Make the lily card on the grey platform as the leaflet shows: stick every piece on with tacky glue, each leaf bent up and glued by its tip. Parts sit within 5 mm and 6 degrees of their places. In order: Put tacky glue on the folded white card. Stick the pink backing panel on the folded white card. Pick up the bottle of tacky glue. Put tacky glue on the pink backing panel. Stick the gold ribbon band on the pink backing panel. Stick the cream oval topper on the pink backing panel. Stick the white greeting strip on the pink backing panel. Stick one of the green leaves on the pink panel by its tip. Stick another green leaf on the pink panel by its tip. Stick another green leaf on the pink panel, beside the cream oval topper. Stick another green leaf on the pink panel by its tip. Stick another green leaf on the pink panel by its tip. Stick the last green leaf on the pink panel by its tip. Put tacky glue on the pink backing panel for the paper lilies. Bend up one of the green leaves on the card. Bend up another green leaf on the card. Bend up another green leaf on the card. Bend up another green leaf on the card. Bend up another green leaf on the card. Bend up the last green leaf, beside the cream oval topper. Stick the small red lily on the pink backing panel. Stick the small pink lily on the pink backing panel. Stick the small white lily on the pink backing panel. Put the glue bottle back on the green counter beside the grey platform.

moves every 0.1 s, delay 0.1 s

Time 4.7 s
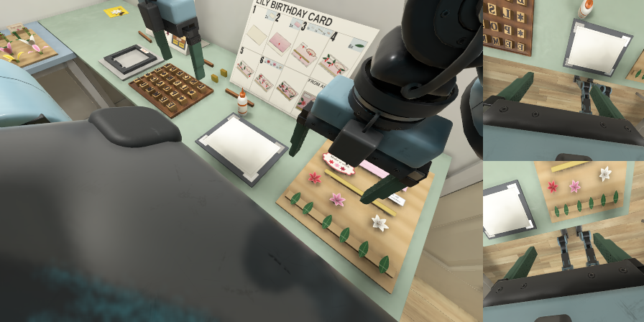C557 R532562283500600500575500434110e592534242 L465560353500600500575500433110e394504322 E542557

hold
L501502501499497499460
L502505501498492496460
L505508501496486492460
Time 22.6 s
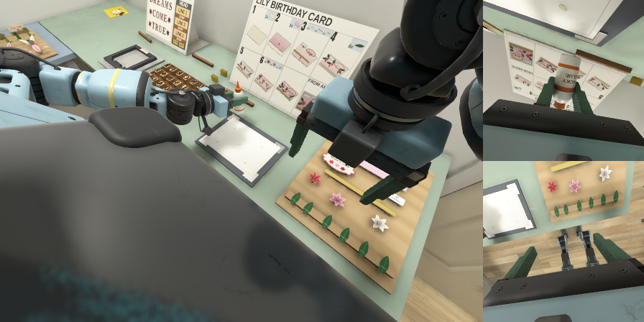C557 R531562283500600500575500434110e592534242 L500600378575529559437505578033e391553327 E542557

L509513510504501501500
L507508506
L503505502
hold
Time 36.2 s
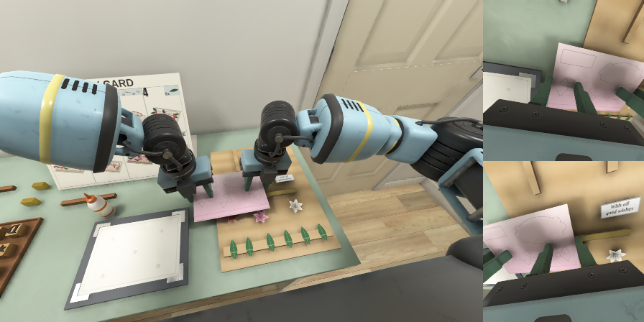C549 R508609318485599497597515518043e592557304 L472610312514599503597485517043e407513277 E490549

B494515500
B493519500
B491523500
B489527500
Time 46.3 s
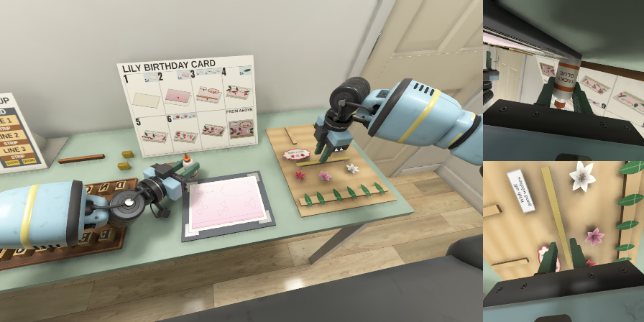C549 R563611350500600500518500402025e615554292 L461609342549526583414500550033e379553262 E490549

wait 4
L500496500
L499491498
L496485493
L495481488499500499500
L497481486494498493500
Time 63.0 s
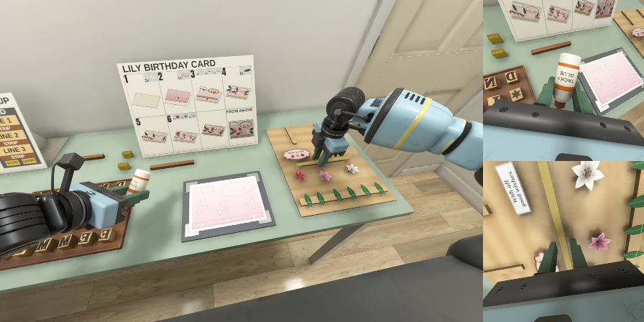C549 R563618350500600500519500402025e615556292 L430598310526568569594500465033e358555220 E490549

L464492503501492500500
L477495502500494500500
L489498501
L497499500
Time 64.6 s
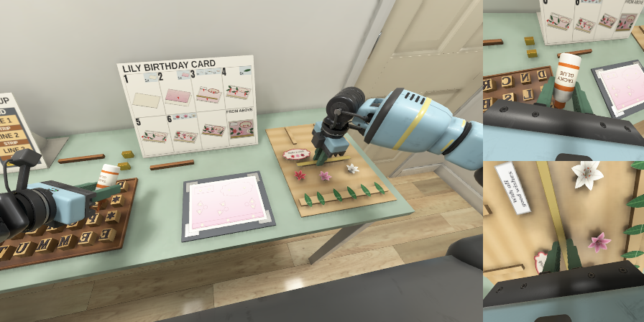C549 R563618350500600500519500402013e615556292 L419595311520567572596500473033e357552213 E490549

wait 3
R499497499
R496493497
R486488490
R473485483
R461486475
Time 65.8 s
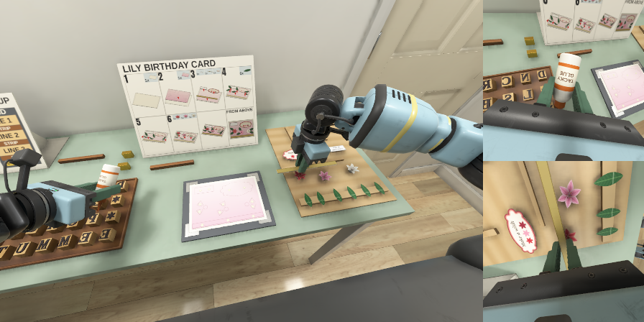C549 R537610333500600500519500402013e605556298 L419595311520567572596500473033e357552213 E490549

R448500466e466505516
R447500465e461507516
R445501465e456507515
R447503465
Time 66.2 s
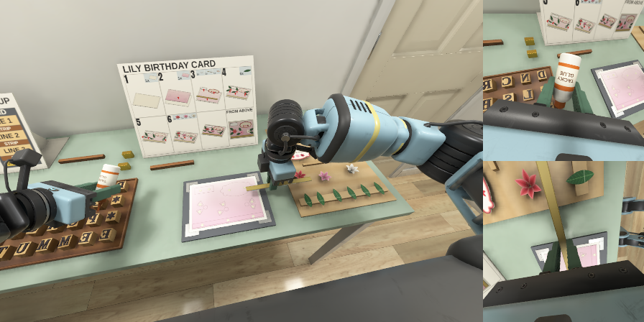C549 R514610317500600500519500402013e588559306 L419595311520567572596500473033e357552213 E490549

R450504467
R452508469
R455511471
R467510478
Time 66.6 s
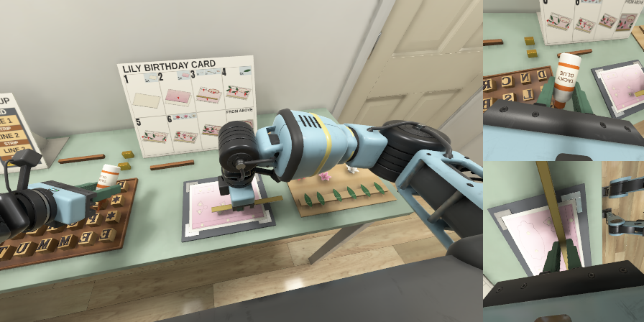C549 R492613303500600499519499402013e566563308 L419596311520567572596500473033e357552214 E490549

R480506487
R491502494
L500500500
hold
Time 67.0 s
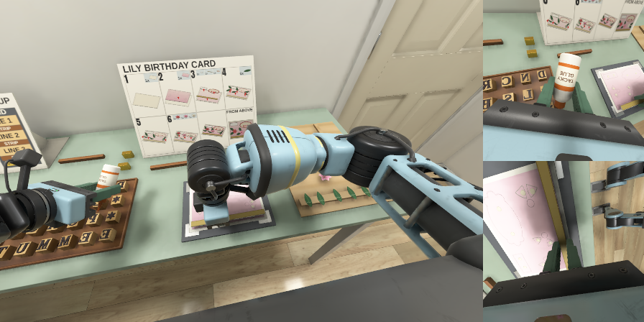C549 R484615297500600499519500402013e561565308 L419596311520567572596500473033e357552213 E490549

hold
hold
R500505500500501500500
R500509501
R499509501
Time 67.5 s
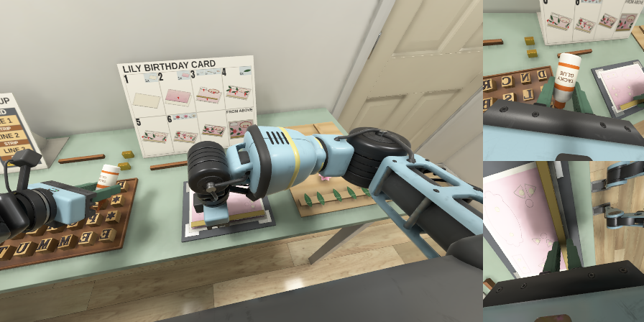C549 R484617298500600499518499402013e561566308 L419596311520567572596500473033e357552213 E490549

R499507500
R500504499
hold
hold
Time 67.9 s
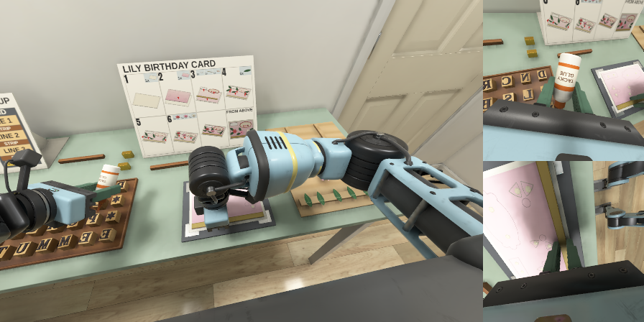C549 R484619298500600499518500402013e561567307 L419596311520567572596500473033e357552214 E490549

R500501500
hold
hold
R500502500500500500506
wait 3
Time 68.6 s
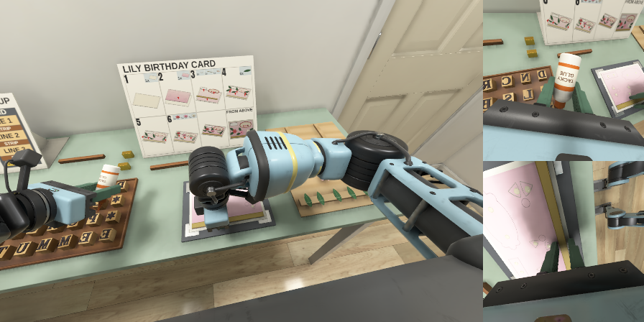C549 R484619298500600500518500402019e561567307 L419596311520567572596500473033e357552214 E490549

L500500500
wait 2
R501497501
R503491503500500500540
R511484511500500500540
R522479521500500500540
R534480533
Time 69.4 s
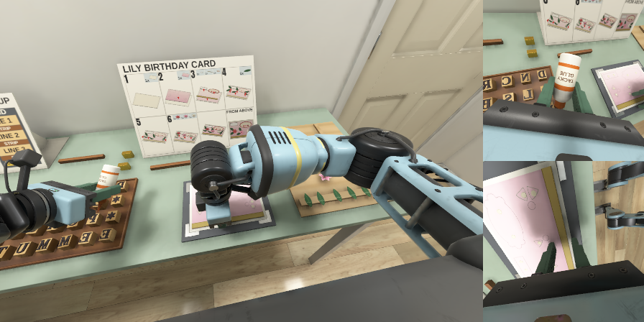C549 R487614301500600500518500402045e567563308 L419596311520567572596500473033e357552213 E490549

R542486541
R548492546
R551497548
R551499548
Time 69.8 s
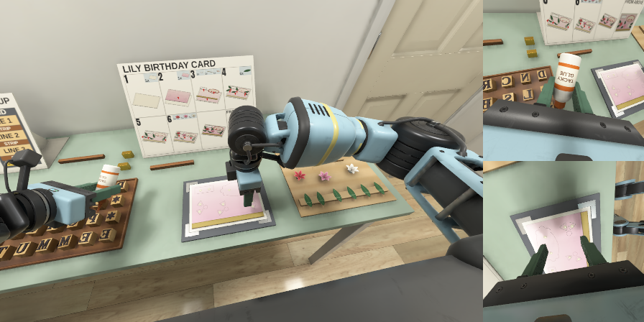C549 R507609319500600500518500402063e585558306 L419596311520567572596500473033e357552213 E490549

R549500546
R548500545
R548501546
R548504546
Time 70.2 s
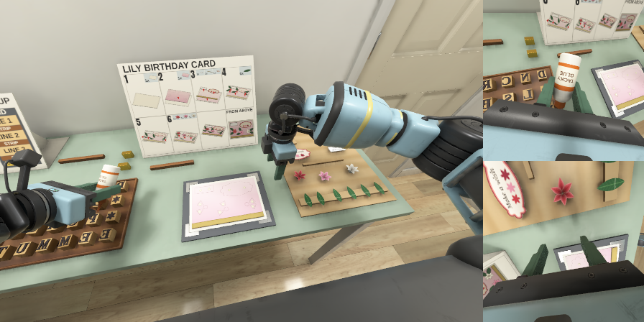C549 R528609340500600499518499402063e597556303 L419596311520567572596500473033e357552213 E490549

R546507544
R535506533
R523505521
R510503510
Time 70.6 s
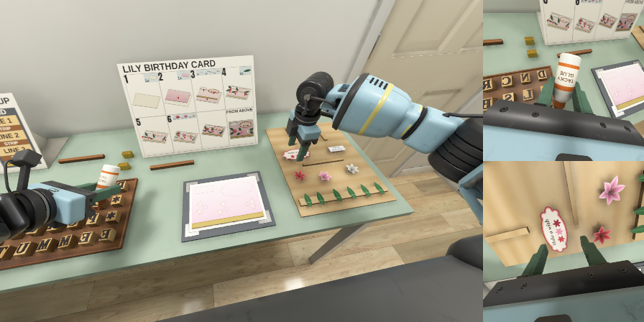C549 R546611357499600499518499402063e600556301 L419596310520567572596500473033e357552213 E490549

R502501503
hold
hold
R499503500
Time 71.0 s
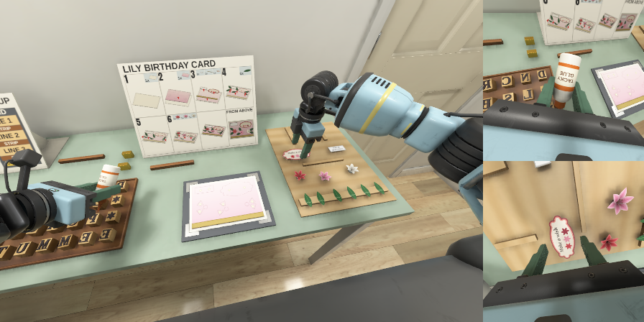C549 R547612358500600500518500402063e600556301 L419596311520567572596500473033e357552213 E490549

R499507500
R500511500e500501500
R500513501
R500511501
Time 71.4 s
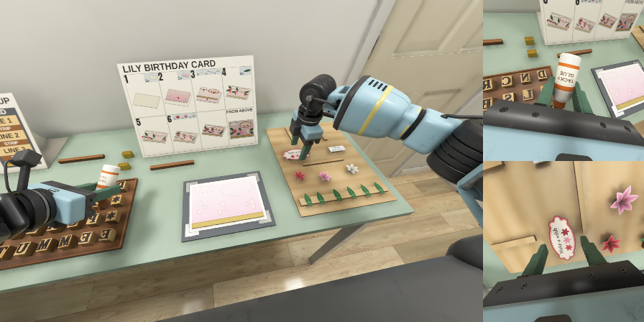C549 R547615358500600500518500402063e599556301 L419596310520567572596500473033e357552213 E490549

R500507500
R501503500
hold
hold
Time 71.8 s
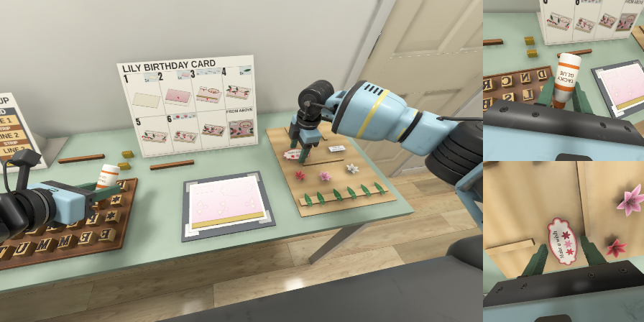C549 R547618359500600500518500402063e599557301 L419595310520567572596500473033e357552213 E490549

hold
R500500500500499500497
hold
R500500500500500500497
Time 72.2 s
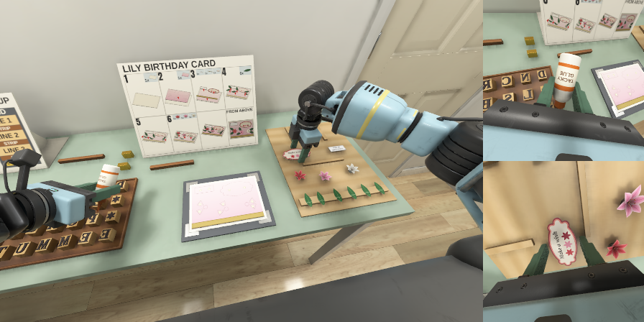C549 R547618359500600500519500402060e599557301 L419595310520567572596500473033e357552213 E490549

hold
R499500500500500500497
hold
R500500500500500500497
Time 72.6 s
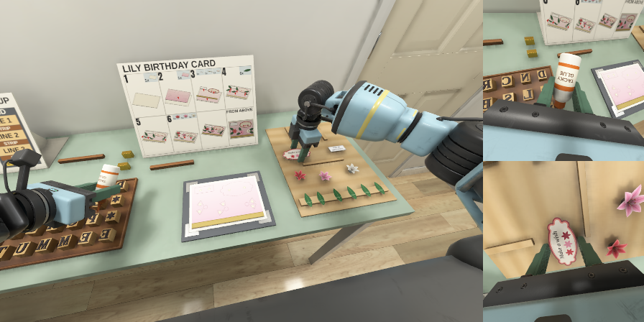C549 R547618359500600500519500402054e599557301 L419595310520567572596500473033e357552213 E490549

hold
R500500500500500500497
R500500500
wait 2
R498495498
R493490495
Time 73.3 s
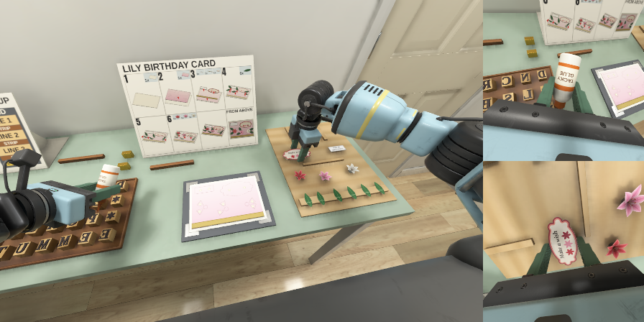C549 R547618358500600500519500402051e599557301 L419595310520567572596500473033e357552213 E490549

R480486487
R466485478
R452487469
R443492462
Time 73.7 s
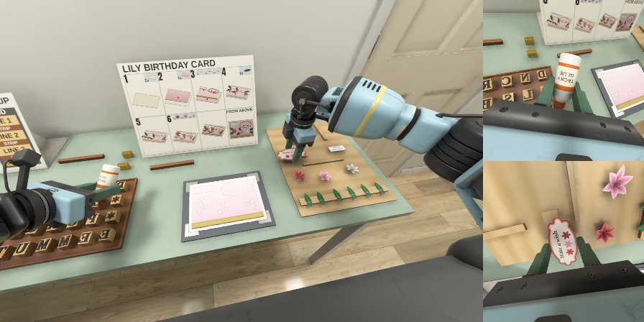C549 R536611351500600500519500402051e595556303 L419595310520567572596500473033e357552213 E490549

R440498459500501500500
R441503460
R445508463
R450511467
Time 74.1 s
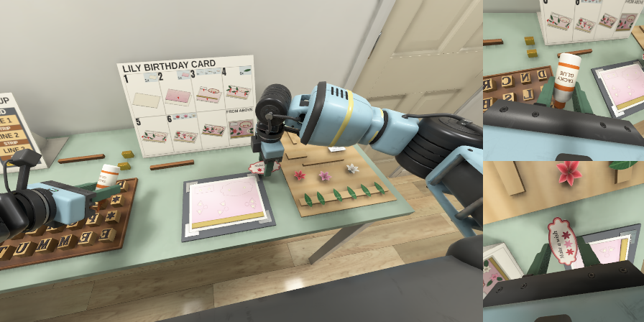C549 R510611334500600500518500402051e581559307 L419595310520567572596500473033e357552213 E490549

R462510474
R475508482
R487505491
hold
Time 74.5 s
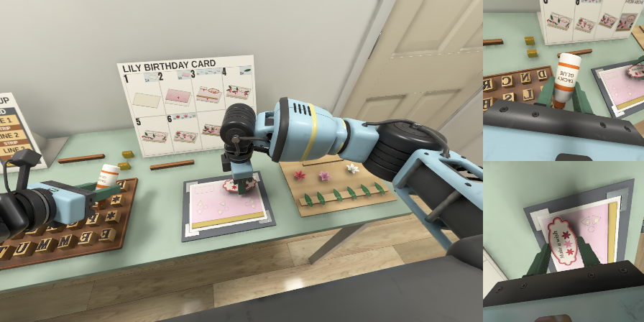C549 R495615323500600500518500402051e571562308 L419595310520567572596500473033e357552213 E490549

hold
hold
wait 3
R501500501
hold
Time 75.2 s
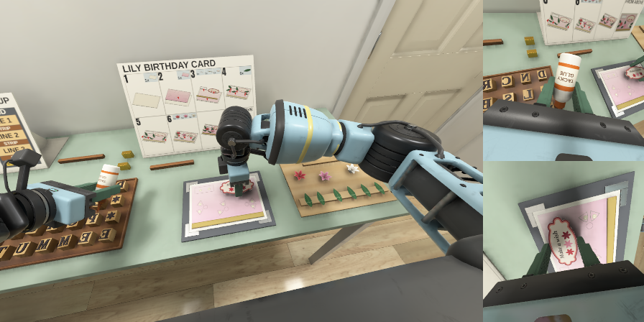C549 R495615323500600500518500402051e571562308 L419595310520567572596500473033e357552213 E490549

hold
hold
R499504500
R499507500
R500508500
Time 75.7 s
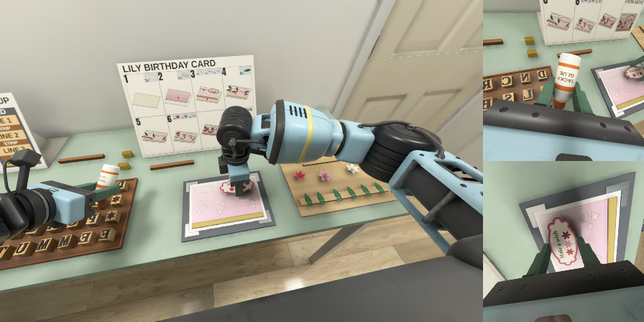C549 R495616324500600500518500402051e571563308 L419595310520567572596500473033e357552213 E490549

R500507500
hold
hold
hold
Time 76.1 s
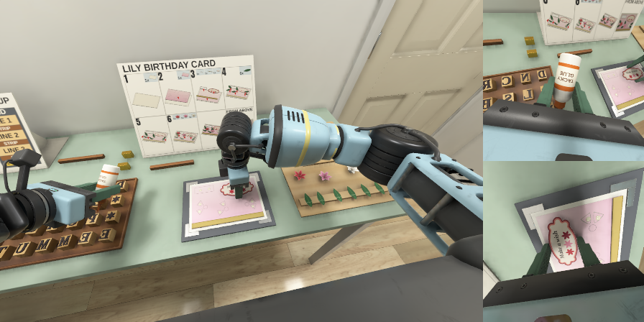C549 R495619324500600500518500402051e571563308 L419595310520567572596500473033e357552213 E490549

R500500500500500500506
hold
hold
hold
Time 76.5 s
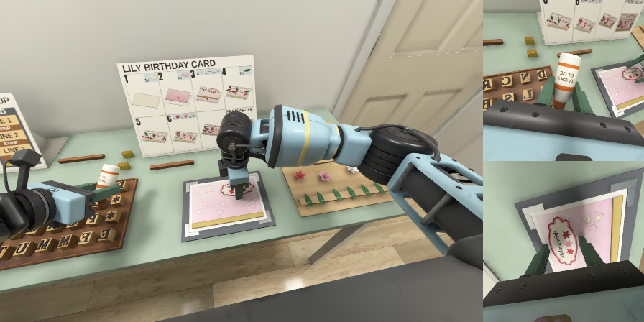C549 R495619324500600500518500402057e571563308 L419595310520567572596500473033e357552213 E490549

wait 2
R500496500
R503490501500500500497e503491502
R513484506
R525481512
R539483518499500500497
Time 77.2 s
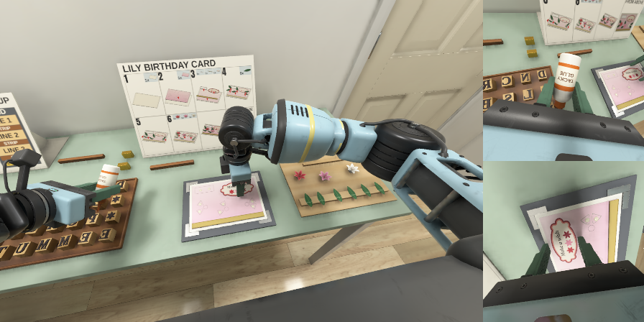C549 R499614325500600500518500402054e576559308 L419595310520567572596500473033e357552213 E490549

R551487524
R557492526500500500497
R560496527
R563499529500500500497
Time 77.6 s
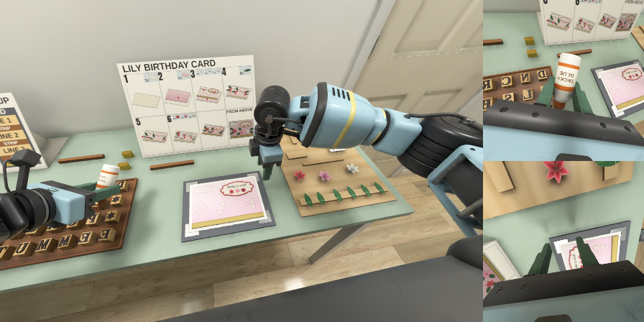C549 R521608336499600500518500402048e595556304 L419595310520567572596500473033e357552213 E490549

R565500530
R563500529500500500497
R561500528
R561501528500500499497
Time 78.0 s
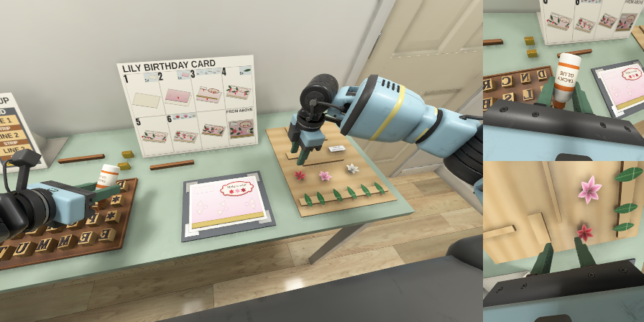C549 R549608349499600500518500402042e609554297 L419595310520567572596500473033e357552213 E490549

R560502528
R558504527500500500497e511495492
R554506525e506496496
R542505519
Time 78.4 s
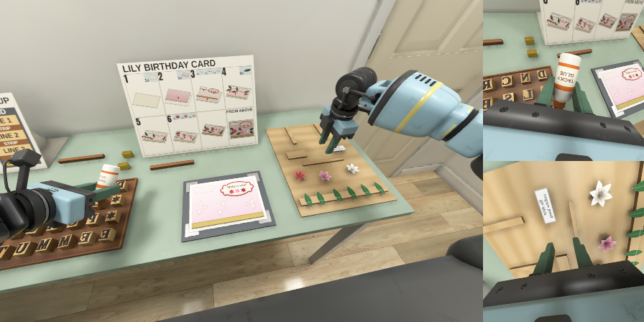C549 R575610361499600499518500402036e613553294 L419595311520567572596500473033e357552213 E490549

R527505512
R512502506
hold
hold
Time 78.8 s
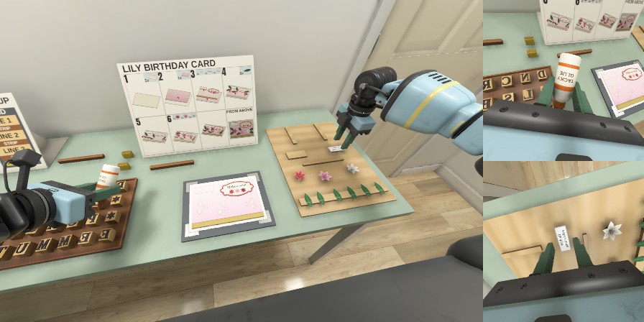C549 R586611366499600499518500402036e613553294 L419595310520567572596500473033e357552213 E490549

hold
hold
R500503500
R500507500
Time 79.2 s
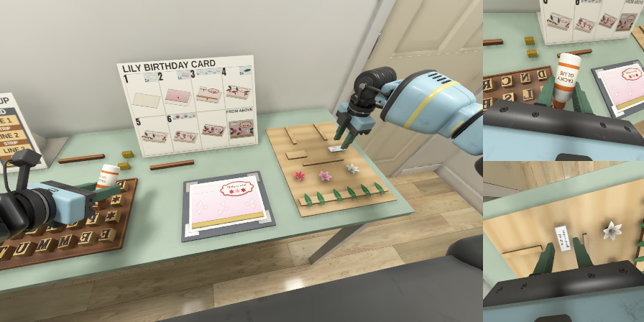C549 R586612366499600500518500402036e613553294 L419595310520567572596500473033e357552213 E490549

R500512500
R500513500
R500511500
R500507500
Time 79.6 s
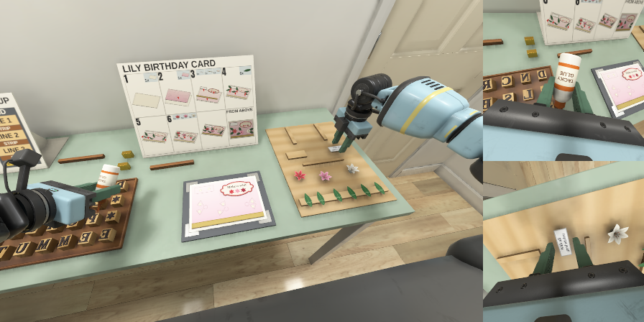C549 R586617366499600500518500402036e613555294 L419595310520567572596500473033e357552213 E490549

hold
hold
hold
R500500500500500500497
hold
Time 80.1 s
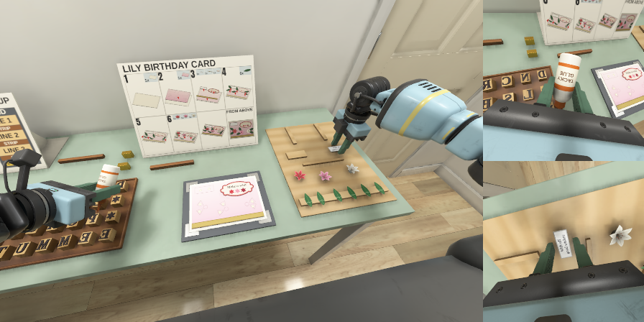C549 R586618366499600500518500402033e612555294 L419595310520567572596500473033e357552213 E490549

R500500500500500500497
hold
R500500500500500500497
hold
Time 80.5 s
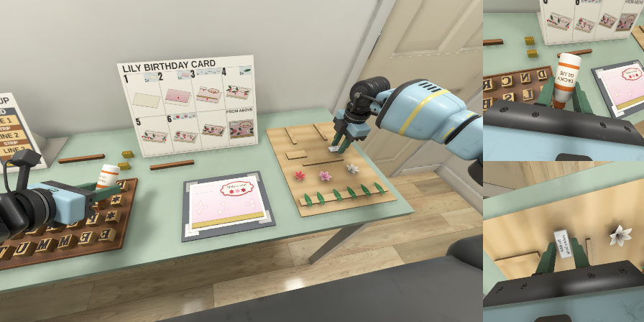C549 R586618366499600500518500402027e612555294 L419595310520567572596500473033e357552213 E490549

R500500500500500500497
hold
R500500500500500500497
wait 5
R498496499
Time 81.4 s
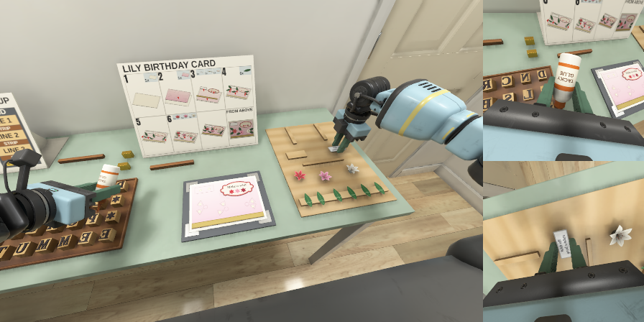C549 R586618366500600500518500402023e612555294 L419595310520567572596500473033e357552213 E490549

R493491498
R478486492
R461484486
R448487481
